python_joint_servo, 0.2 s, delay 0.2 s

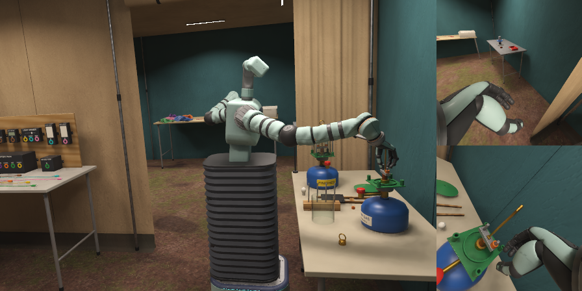R joints 56 61 -19 50 107 -84 -10, 617 -475 275, 1 5 -100, 92 39 3, 20, tips 13 23 105, 18 55 105, 3 56 105. L joints -67 23 93 115 124 -86 74, -1 621 388, 64 -19 -74, -7 -98 19, 30, tips 13 -18 104, 18 -61 105, 3 -60 105. Torso joints 261. Base. Camera 244 -1858 638, -20 96 -18, 98 19 -7
right.servo_j([0.978, 1.060, -0.337, 0.878, 1.865, -1.461, -0.167])
right.gripper.move(0.020)
right.move_thumb(0.013, 0.023, 0.105)
right.move_index(0.018, 0.055, 0.105)
right.move_middle(0.003, 0.056, 0.105)
left.servo_j([-1.164, 0.409, 1.615, 2.009, 2.159, -1.498, 1.289])
left.gripper.move(0.030)
left.move_thumb(0.013, -0.018, 0.104)
left.move_index(0.018, -0.061, 0.105)
left.move_middle(0.003, -0.060, 0.105)
torso.move(0.261)
base.move(0.000, 0.000, 0.000)

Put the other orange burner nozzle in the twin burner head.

right.servo_j([0.638, 1.244, -0.256, 1.476, 1.894, -1.398, -0.036])
right.gripper.move(0.025)
right.move_thumb(0.013, 0.021, 0.105)
right.move_index(0.018, 0.058, 0.105)
right.move_middle(0.003, 0.057, 0.105)
left.servo_j([-1.164, 0.411, 1.614, 2.010, 2.157, -1.497, 1.291])
left.move_index(0.018, -0.060, 0.105)
left.move_middle(0.003, -0.061, 0.105)
base.move(0.000, 0.000, 0.001)
